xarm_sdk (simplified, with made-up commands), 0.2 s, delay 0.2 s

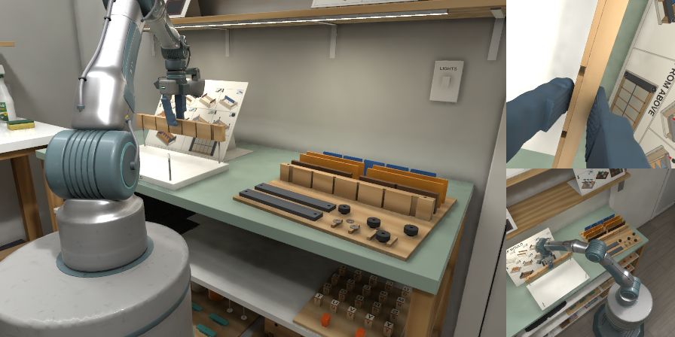R 622 198 131, 0 -1 -100, 97 -25 0, 19. Base. Camera -437 -474 359, 89 34 -30, 35 -94 1
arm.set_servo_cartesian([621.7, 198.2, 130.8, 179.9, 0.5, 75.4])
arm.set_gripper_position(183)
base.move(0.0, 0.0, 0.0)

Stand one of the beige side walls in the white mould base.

arm.set_servo_cartesian([621.5, 198.4, 106.2, 180.0, 0.5, 75.4])
arm.set_gripper_position(3)
base.move(0.2, -0.1, 0.0)
